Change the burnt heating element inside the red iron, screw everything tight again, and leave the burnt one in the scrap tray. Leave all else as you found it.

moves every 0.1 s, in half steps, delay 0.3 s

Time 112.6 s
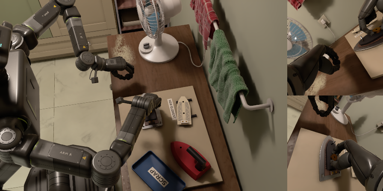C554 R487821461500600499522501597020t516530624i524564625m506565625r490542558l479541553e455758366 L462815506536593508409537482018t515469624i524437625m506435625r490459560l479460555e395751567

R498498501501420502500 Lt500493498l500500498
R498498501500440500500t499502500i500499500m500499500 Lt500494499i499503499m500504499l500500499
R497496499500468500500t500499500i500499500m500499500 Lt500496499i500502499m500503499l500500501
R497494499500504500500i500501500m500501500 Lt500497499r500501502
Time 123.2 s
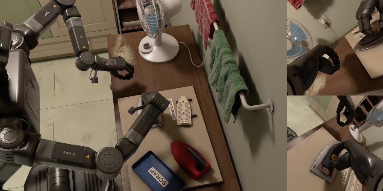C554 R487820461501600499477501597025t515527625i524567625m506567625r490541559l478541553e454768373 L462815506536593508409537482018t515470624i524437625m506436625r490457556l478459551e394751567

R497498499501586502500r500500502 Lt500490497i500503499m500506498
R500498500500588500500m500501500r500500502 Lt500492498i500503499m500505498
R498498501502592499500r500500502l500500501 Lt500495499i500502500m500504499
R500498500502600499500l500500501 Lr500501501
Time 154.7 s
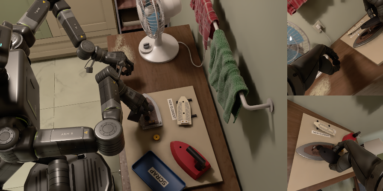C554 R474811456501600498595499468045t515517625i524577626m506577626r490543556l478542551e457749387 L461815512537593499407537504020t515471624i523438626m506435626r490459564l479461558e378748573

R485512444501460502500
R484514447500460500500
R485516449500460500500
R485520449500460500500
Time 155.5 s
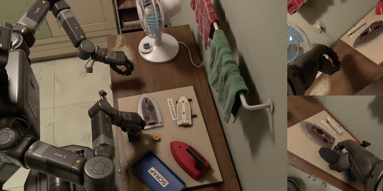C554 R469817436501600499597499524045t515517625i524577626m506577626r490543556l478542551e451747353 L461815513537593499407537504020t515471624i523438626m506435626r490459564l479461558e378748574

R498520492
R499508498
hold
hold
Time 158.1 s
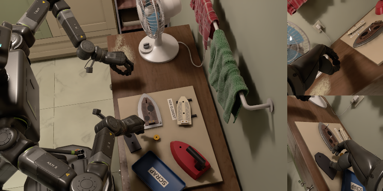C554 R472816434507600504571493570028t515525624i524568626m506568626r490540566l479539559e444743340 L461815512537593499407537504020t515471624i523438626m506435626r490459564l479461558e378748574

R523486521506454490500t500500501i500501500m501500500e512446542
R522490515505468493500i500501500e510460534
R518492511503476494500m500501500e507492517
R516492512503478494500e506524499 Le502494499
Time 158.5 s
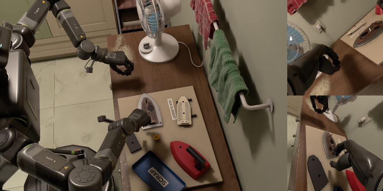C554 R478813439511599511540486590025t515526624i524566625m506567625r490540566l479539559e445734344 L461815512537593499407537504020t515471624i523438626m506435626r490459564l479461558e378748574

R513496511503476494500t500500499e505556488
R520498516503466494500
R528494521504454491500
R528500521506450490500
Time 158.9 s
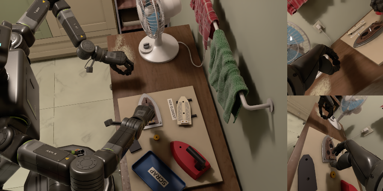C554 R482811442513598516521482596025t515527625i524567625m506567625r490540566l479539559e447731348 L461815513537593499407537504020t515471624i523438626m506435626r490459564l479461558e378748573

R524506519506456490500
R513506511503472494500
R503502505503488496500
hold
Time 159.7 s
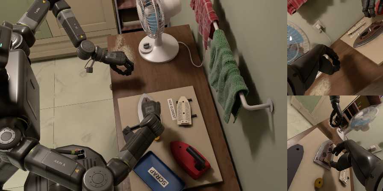C554 R489812449512596526480477595025t515527624i524567625m506567625r490540566l479539559e449755351 L461815513537593499407537504020t515471624i523438626m506435626r490459564l479461558e378748573

R499532498
R499544498
R499542498t500502500i500497500m500497500
R497534499t500504500i500495500m500495500
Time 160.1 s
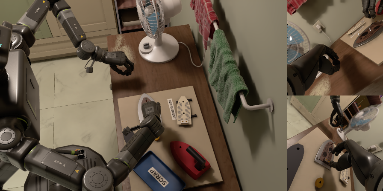C554 R489814448512596526480477595025t515527624i524567625m506567625r490540566l479539559e449755351 L461815513537593499407537504020t515471624i523438626m506435626r490459564l479461558e378748573

R497524499i500495500m500495500
R500512500t500503500i500495500m500495500
Rt500503500i500495500m500495500
Ri500495500m500495500
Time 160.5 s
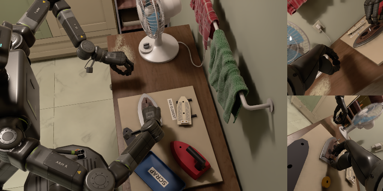C554 R489822448512596526480477595019t515529624i524563625m506564625r490540566l479539559e449761352 L461815512537593499407537504020t515471624i523438626m506435626r490459564l479461558e378748573

Rt500503501i500494500m500494500
Rt500499500i500499499m500499499
Rt500506498i499497498m500497498r500500499
Rt501511496i499495498m500495497r500500497l500501498
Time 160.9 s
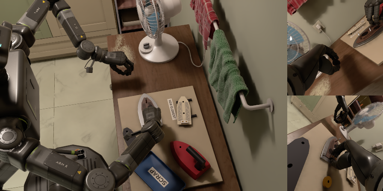C554 R489823449512596526480477595011t515532624i524558626m506559626r490540566l479539559e449762352 L461815513537593499407537504020t515471624i523438626m506435626r490459564l479461558e378748573

Rt501514496i499494498m500494497l501500497
Rr500500497l501501497
R497492499i498493498m499493497r500500497l501501497e503488501
R497482499r500500497e504480500
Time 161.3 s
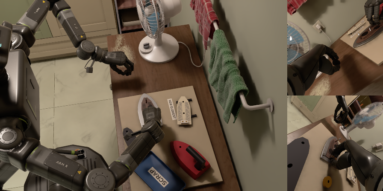C554 R489823449512596526480477595009t515533624i524557625m507558625r490540564l479539558e449762352 L461815513537593499407537504020t515471624i523438626m506435626r490459564l479461558e378748573

R497472499r500500497l500500498e503480496
R499466498e500484496
R499464498t502513496i499493497r500501497l500500498
R499462498
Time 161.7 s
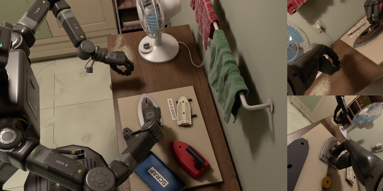C554 R489822449512596526480477595009t515533624i523557626m506558625r490540560l479540554e450760352 L461815512537593499407537504020t515471624i523438626m506435626r490459564l479461558e378748573

R498466497
R499466498m500492496r499501499l500501499
R499466498
R499468498
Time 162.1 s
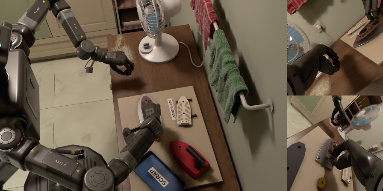C554 R489815449512596526480477595009t515534624i524557625m506558626r490541557l479540552e449757351 L461815513537593499407537504020t515471624i523438626m506435626r490459564l479461558e378748573

R497478499r500501499l500501499
R497486499
hold
hold
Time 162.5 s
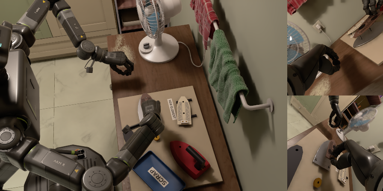C554 R489810448512596526480477595009t515534624i524557625m507558626r490542557l478541552e449754350 L461815513537593499407537504020t515471624i523438626m506435626r490459564l479461558e378748573

hold
R499482498
R500466496
R502456478502498499500
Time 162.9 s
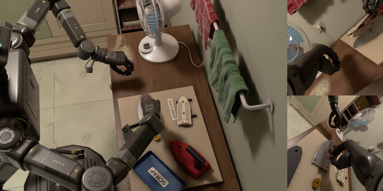C554 R489809449512596526480477595009t515534624i524557625m507558626r490542556l478542551e449753350 L461815513537593499407537504020t515471624i523438626m506435626r490459564l479461558e378748573

R505462456503494501500e487486473
R511474425504490503500
R516488402504488503500
R516500386504488503500
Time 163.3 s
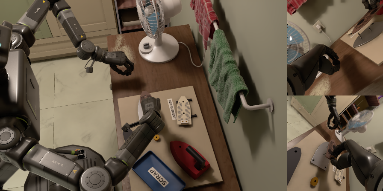C554 R490803446512596526479477595009t515534624i524557625m507558626r490542556l478542551e449751349 L461815513537593499407537504020t515471624i523438626m506435626r490459564l479461558e378748573

R518506385505488502500t503512497m499491496r500501500e471514457
R516512386504486503500e477512467
R517516387504486503500e482512476
R516518390504486503500e487514485
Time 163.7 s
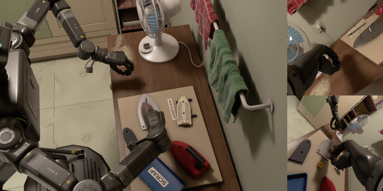C554 R493801427509595529472474592009t515534624i524557625m507558626r490542556l478542551e444753340 L461815512537593499407537504020t515471624i523438626m506435626r490459564l479461558e378748573

R517520387505486502500e490514490
R516522390504486503500e498514501
R516526390504486503500e506516510
R515528400504486503500e512516521
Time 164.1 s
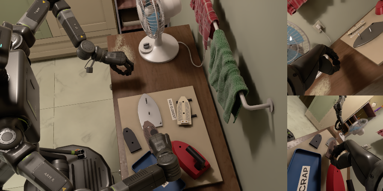C554 R496805404505594533464471589009t516533624i524557625m506558626r490543556l478542551e439755334 L461815512537593499407537504020t515471624i523438626m506435626r490459564l479461558e378748574

R513528413504488503500e518518529
R509526438501492502500e519516530
R505522460500494500500
R501512481
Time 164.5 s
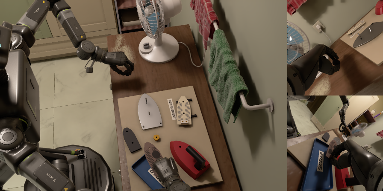C554 R500811383500593537456467584009t516533624i524557625m506558626r490543556l478542551e440758335 L461815512537593499407537504020t515471624i523438626m506435626r490459564l479461558e378748573

R499504494
hold
hold
hold
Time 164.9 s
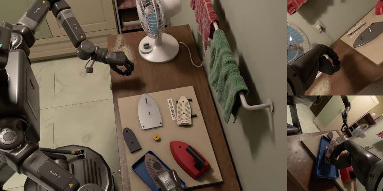C554 R501815375499593537453466582009t516533624i524557625m506558626r490543556l478542551e443761340 L461815512537593499407537504020t515471624i523438626m506435626r490459564l479461558e378748573

hold
Rt501513496
R497496504
hold
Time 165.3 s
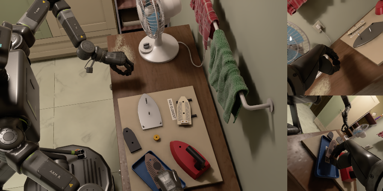C554 R501815375499593537453467582009t516533624i524557625m506558626r490543556l478542551e443761340 L461815512537593499407537504020t515471624i523438626m506435626r490459564l479461558e378748573

hold
hold
R498512501500498500500
R498526501497496499500
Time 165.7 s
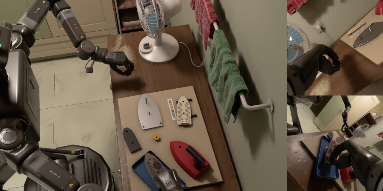C554 R501815376499593537453467582009t515533624i524557625m506558626r490543556l478542551e443761340 L461815512537593499407537504020t515471624i523438626m506435626r490459564l479461558e378748573

R498532501497494499500
R499530498496494497500
R497524499
R497516499
R498506501
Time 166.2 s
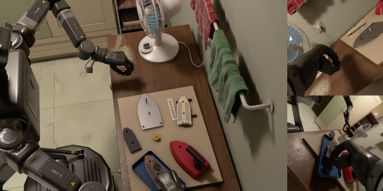C554 R501819376498593536451468581009t515533624i524557625m506558626r490543556l478542551e444763343 L461815512537593499407537504020t515471624i523438626m506435626r490459564l479461558e378748573

hold
R498498501
hold
hold
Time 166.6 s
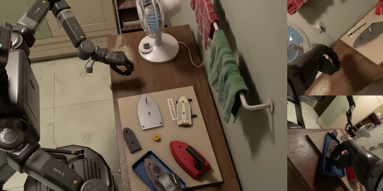C554 R501824376498594535450469581009t515533624i524557625m506558626r490543556l478542551e445765345 L461815512537593499407537504020t515471624i523438626m506435626r490459564l479461558e378748573

hold
Rt501507498i499497499m500496498
Rt499500500i500499500m500499500
R497494499500498500500t500499500i500501500m500501500
Rt500498500i500501500m500502500
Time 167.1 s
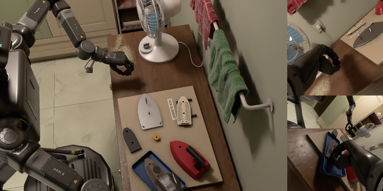C554 R501824376499594535450469581009t515533624i524557625m506558626r490543556l478542551e445765346 L461815512537593499407537504020t515471624i523438626m506435626r490459564l479461558e378748573

R498496501t500499500i500502500m500502500
Rt500498500i500503500m500503500
Rt500494500i500508500m500508500r500498503l500499503
Rt500495500m500507499r500497504
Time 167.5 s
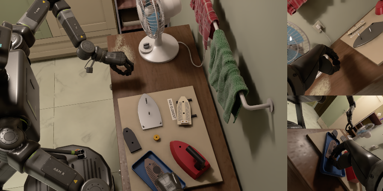C554 R501823376498594535449469580013t515531624i524559626m507559626r490543556l478542551e445765346 L461815512537593499407537504020t515471624i523438626m506435626r490459564l479461558e378748573

Rt500498500m500504499r500498506l501498506
Rl500499503
R497486499l500500503
R498470501r500500502l500500502
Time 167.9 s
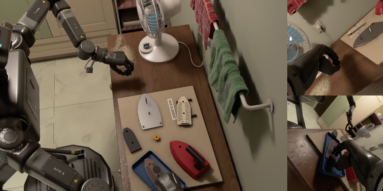C554 R501823376498594535449469580024t515527624i524566626m507566626r490541559l478541553e445765346 L461815512537593499407537504020t515471624i523438626m506435626r490459564l479461558e378748573

R500456504500502500500r500500502
R503450514500506500500r500500502
R509450536500512500500r500500502l501500501e493472479
R517452564499516498500e497472486
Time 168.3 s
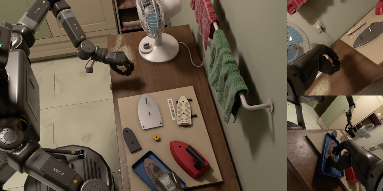C554 R501821376498594535449469580026t515526624i524567626m507567625r490540563l478540557e445764345 L461815512537593499407537504020t515471624i523438626m506435626r490459564l479461558e378748573

R525460585497520499500e504478500
R530468598497522499500l500499501e509486511
R531476604497524499500e513490518
R531482604496524497500e516494525
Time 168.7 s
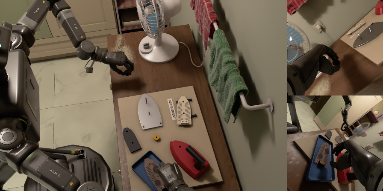C554 R503812382501594534455470584026t515526624i524567626m507567625r490540565l479540559e444759341 L461815512537593499407537504020t515471624i523438626m506435626r490459564l479461558e378748573

R531490604498524497500e518496531
R531492604498522497500e521496541
R529498605497522499500e523498549
R531502604497522499500e524500555
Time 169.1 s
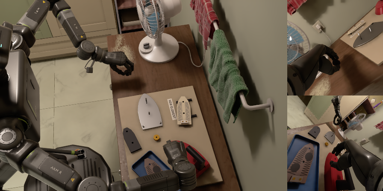C554 R510807403506595531469473591026t515526624i524567626m507567625r490540566l479539560e446757345 L461815512537593499407537504020t515471624i523438626m506435626r490459564l479461558e378748574

R531510604498524497500e527502560
R533514603498524497500e520502564
R529520592498522497500
R523528581497520499500
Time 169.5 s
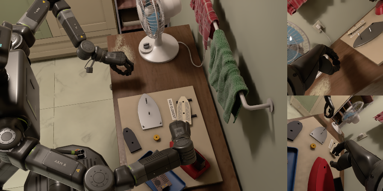C554 R517807424511596527483475595026t515526624i524567626m507567625r490540566l479539560e451756354 L461815512537593499407537504020t515471624i523438626m506435626r490459564l479461558e378748573

R516532557499516498500
R510530534499510498500
R504522511
hold
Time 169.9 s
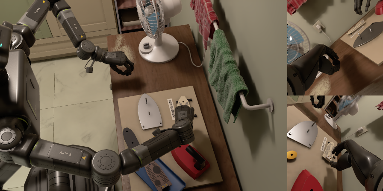C554 R523812443516596523497477597026t515526624i524567626m507567625r490540566l479539560e455757368 L461815513537593499407537504020t515471624i523438626m506435626r490459564l479461558e378748573

hold
hold
hold
hold
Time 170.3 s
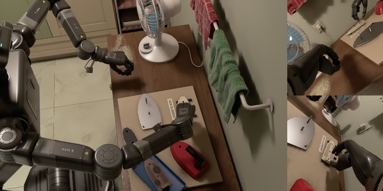C554 R525816447517596522502477597026t515527624i524567626m507567625r490540566l479539560e456760372 L461815513537593499407537504020t515471624i523438626m506435626r490459564l479461558e378748573

hold
R498498497
R497498495
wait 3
R499508498
